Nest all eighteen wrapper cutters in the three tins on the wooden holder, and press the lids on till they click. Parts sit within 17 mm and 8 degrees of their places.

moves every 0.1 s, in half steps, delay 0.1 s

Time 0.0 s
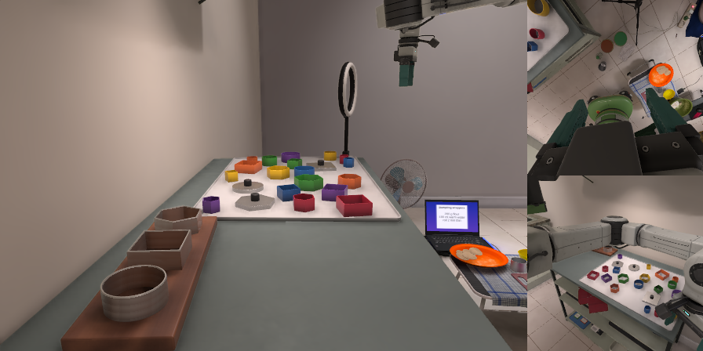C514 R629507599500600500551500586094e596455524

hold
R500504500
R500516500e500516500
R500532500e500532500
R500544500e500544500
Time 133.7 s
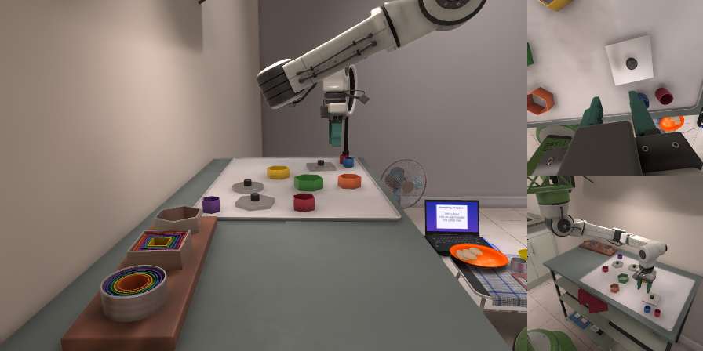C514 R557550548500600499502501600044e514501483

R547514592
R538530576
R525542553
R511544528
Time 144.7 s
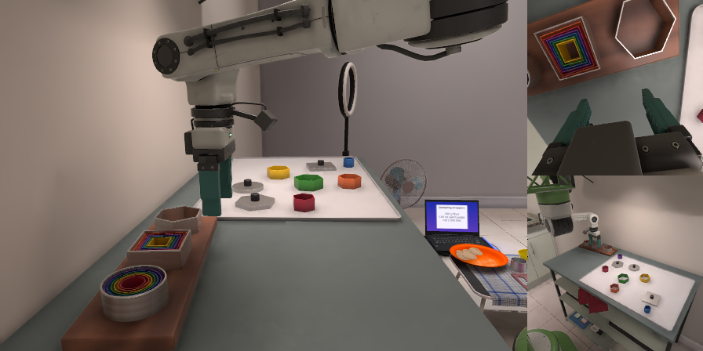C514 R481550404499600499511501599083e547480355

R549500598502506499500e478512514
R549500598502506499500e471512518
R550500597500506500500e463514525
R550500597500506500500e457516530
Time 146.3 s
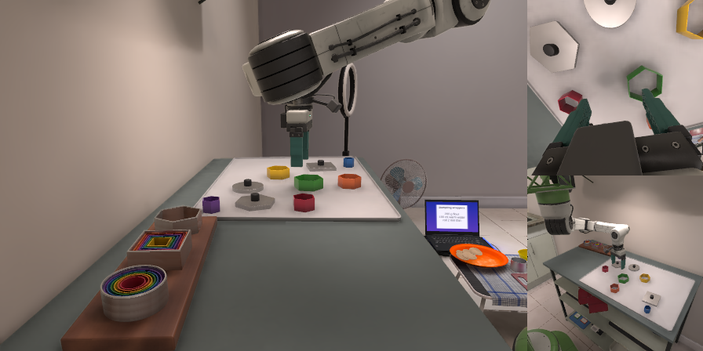C514 R523551487500600500527501596083e505496406

R532538560e490532567
R518542535e500526537
R509536516503502500500
R501522504
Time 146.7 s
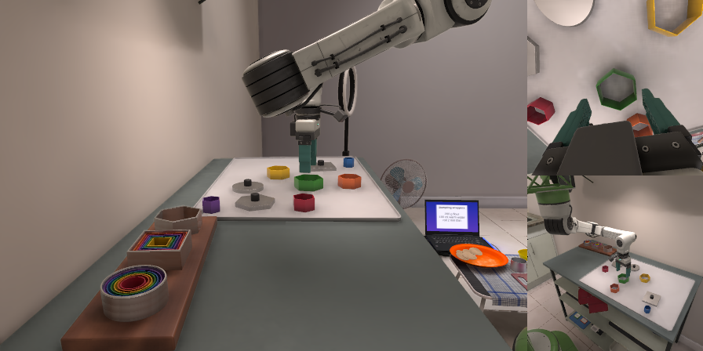C514 R528559495500600500529500596083e505502416

R501506502500502500500
hold
R500498500
hold
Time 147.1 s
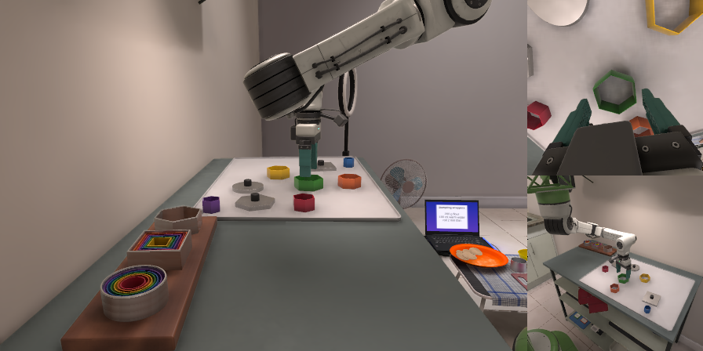C514 R528560496500600500530500595083e505502416

hold
R500512500
R500524500
R500526500
R500518500
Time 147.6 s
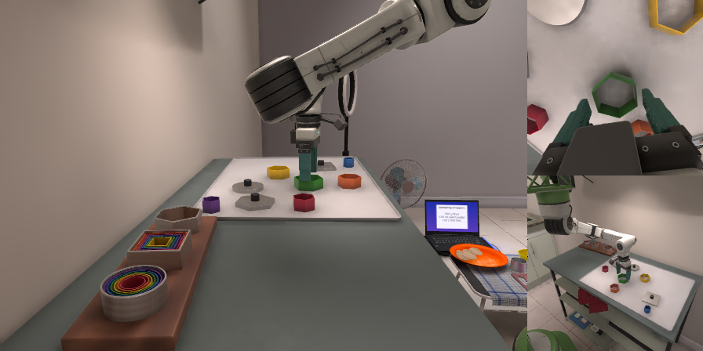C514 R528564496500600500530500595083e506504416

R500508500
hold
hold
R500500500500500500483
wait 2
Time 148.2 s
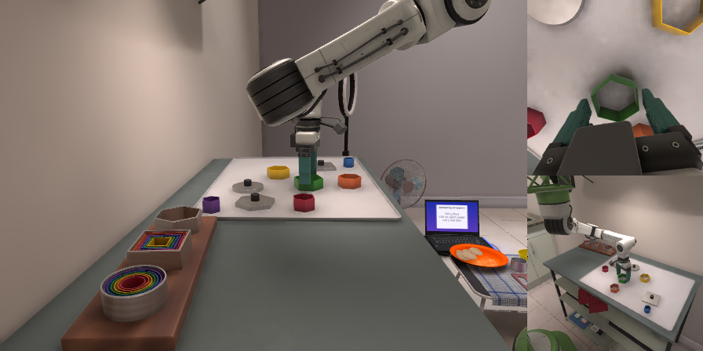C514 R528565496500600500530500595083e506505416

hold
hold
hold
hold
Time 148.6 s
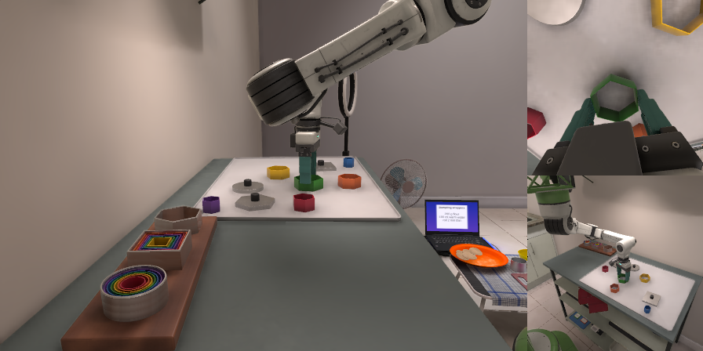C514 R528565496500600500530500595068e506505416

R500498500500500500496
R500486500
R500462500
R497438497
R489424488500502500500e484458490
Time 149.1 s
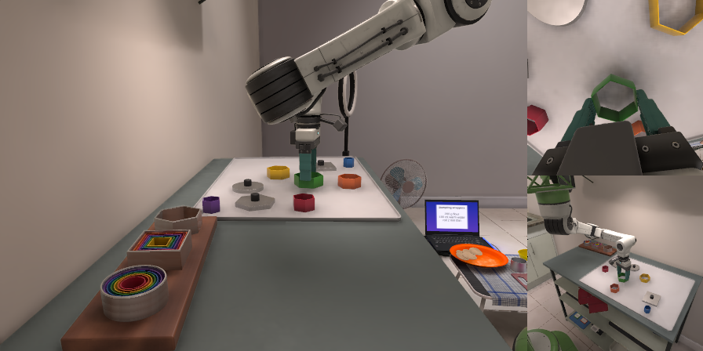C514 R528560496500600500530500595067e505502416

R474428470500504500500e489452467
R451448444500506500500e504454432
R435470426500506500500e520462411
R430488420500506500500e530470404
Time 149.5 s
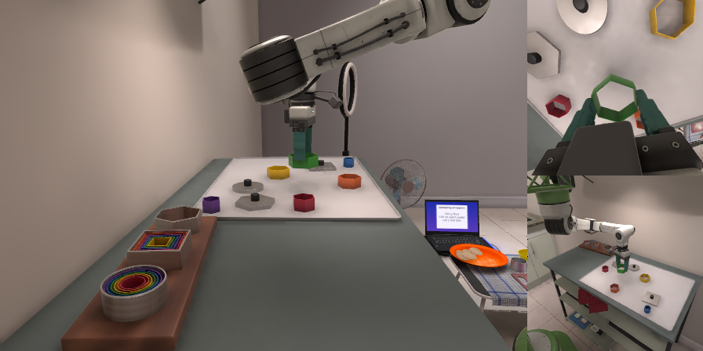C514 R520547487500600500533500594067e505492403

R427498420500506500500e537476412
R427500417500506500500e541476416
R427500417500506500500
R429500419498506501500
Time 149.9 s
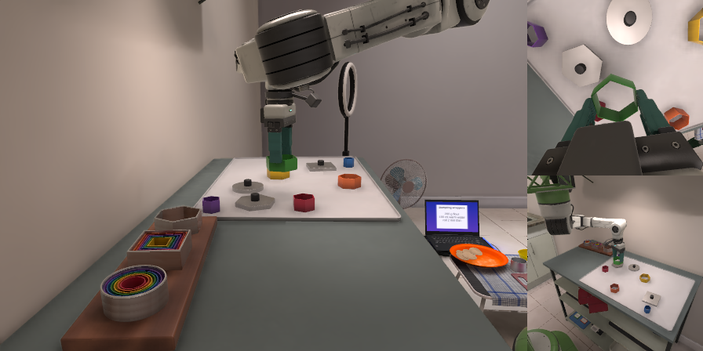C514 R505546470500600500538500593067e514487386

R429498419498506501500
R429498419500506500500
R427498420500506500500e529478461
R427500420500506500500e525478468
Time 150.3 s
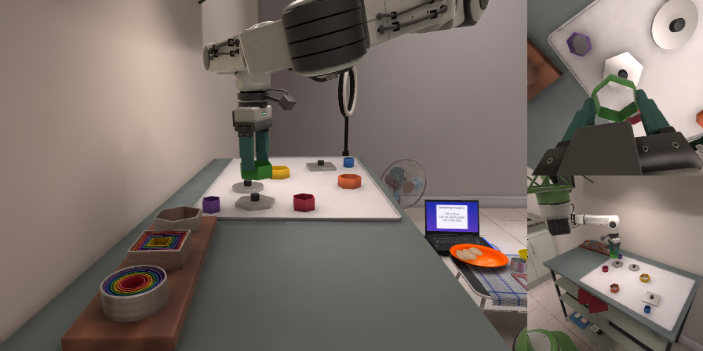C514 R489546453500600500542500591067e521484375

R429500419498506501500e522482473
R429500419498506501500e518488479
R429498419500506500500e514490485
R427498417500506500500e509490489
